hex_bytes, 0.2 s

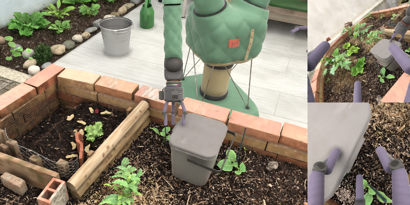R 107 846 981, 3 77 -64, -86 -30 -40, 69. L 590 516 1119, -81 7 -59, -59 5 81, 102. Camera 1034, 2 60 80, 100 -3 0

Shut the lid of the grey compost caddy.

82080D7C67FB8107FC5498007FF800800800800000
